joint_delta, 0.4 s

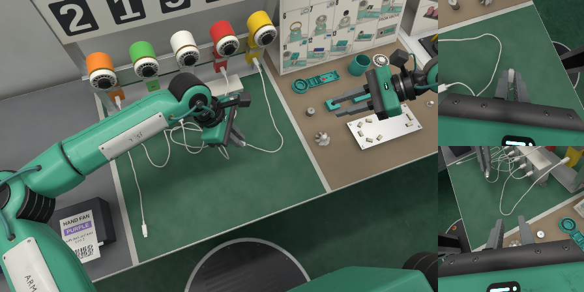R joints 103 91 -99 122 -53 56 -49, 470 -329 180, 26 72 -65, 94 -35 -1, 27. L joints 87 22 -87 99 -67 69 -50, 491 -75 116, -31 -48 -82, -85 53 1, 11. Torso joints 538. Base. Camera 253 84 766, 34 -15 -93, -34 -94 3

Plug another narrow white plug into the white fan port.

R500500500500500500500500 L535539469543443412682489 B500500500
